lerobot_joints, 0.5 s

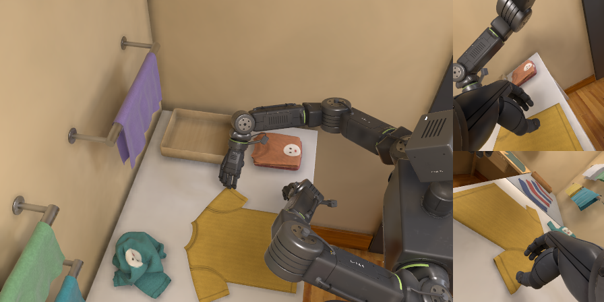R joints 62 50 -63 76 105 -73 -64, 554 -255 881, 0 0 -100, 16 99 0, 31, tips 13 18 104, 18 61 105, 3 61 105, -10 62 102, -23 63 91. L joints 114 3 -117 115 72 -28 50, 347 -149 946, 0 1 -100, -24 97 1, 24, tips 13 -21 104, 18 -57 105, 3 -57 105, -10 -58 102, -23 -60 91. Torso joints 695. Base. Camera 395 707 2121, 13 -65 -75, -98 -19 0
{"right_j1.pos": 62.1, "right_j2.pos": 50.4, "right_j3.pos": -62.7, "right_j4.pos": 76.0, "right_j5.pos": 104.7, "right_j6.pos": -72.8, "right_j7.pos": -64.4, "right_grip.pos": 38, "right_thumb_x.pos": 12.8, "right_thumb_y.pos": 17.7, "right_thumb_z.pos": 103.9, "right_index_x.pos": 17.6, "right_index_y.pos": 61.2, "right_index_z.pos": 105.2, "right_middle_x.pos": 3.4, "right_middle_y.pos": 61.3, "right_middle_z.pos": 105.3, "right_ring_x.pos": -10.4, "right_ring_y.pos": 61.8, "right_ring_z.pos": 102.3, "right_little_x.pos": -23.2, "right_little_y.pos": 63.1, "right_little_z.pos": 91.5, "left_j1.pos": 114.5, "left_j2.pos": 3.2, "left_j3.pos": -116.5, "left_j4.pos": 114.6, "left_j5.pos": 71.8, "left_j6.pos": -28.4, "left_j7.pos": 50.0, "left_grip.pos": 29, "left_thumb_x.pos": 12.7, "left_thumb_y.pos": -21.2, "left_thumb_z.pos": 104.3, "left_index_x.pos": 17.6, "left_index_y.pos": -57.3, "left_index_z.pos": 104.9, "left_middle_x.pos": 3.4, "left_middle_y.pos": -57.3, "left_middle_z.pos": 105.3, "left_ring_x.pos": -10.4, "left_ring_y.pos": -58.0, "left_ring_z.pos": 102.2, "left_little_x.pos": -23.1, "left_little_y.pos": -60.0, "left_little_z.pos": 91.5, "t1.pos": 694.6, "forward.pos": 0.0, "left.pos": 0.0, "turn_left.pos": 0.0}

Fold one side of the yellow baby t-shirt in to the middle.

{"right_j1.pos": 64.0, "right_j2.pos": 45.9, "right_j3.pos": -68.1, "right_j4.pos": 66.2, "right_j5.pos": 108.3, "right_j6.pos": -73.3, "right_j7.pos": -76.1, "right_grip.pos": 38, "right_thumb_x.pos": 12.9, "right_thumb_y.pos": 17.4, "right_thumb_z.pos": 103.9, "right_index_x.pos": 17.6, "right_index_y.pos": 61.4, "right_index_z.pos": 105.2, "right_middle_x.pos": 3.4, "right_middle_y.pos": 61.4, "right_middle_z.pos": 104.9, "right_ring_x.pos": -10.4, "right_ring_y.pos": 61.7, "right_ring_z.pos": 102.3, "right_little_x.pos": -23.1, "right_little_y.pos": 62.9, "right_little_z.pos": 91.5, "left_j1.pos": 100.5, "left_j2.pos": -1.9, "left_j3.pos": -117.3, "left_j4.pos": 105.3, "left_j5.pos": 70.9, "left_j6.pos": -26.5, "left_j7.pos": 33.7, "left_grip.pos": 29, "left_thumb_x.pos": 12.8, "left_thumb_y.pos": -20.9, "left_thumb_z.pos": 105.1, "left_index_x.pos": 17.6, "left_index_y.pos": -57.3, "left_index_z.pos": 104.9, "left_middle_x.pos": 3.4, "left_middle_y.pos": -57.7, "left_middle_z.pos": 105.4, "left_ring_x.pos": -10.5, "left_ring_y.pos": -58.0, "left_ring_z.pos": 102.3, "left_little_x.pos": -22.8, "left_little_y.pos": -60.1, "left_little_z.pos": 91.6, "t1.pos": 694.9, "forward.pos": 0.0, "left.pos": 0.0, "turn_left.pos": 0.0}
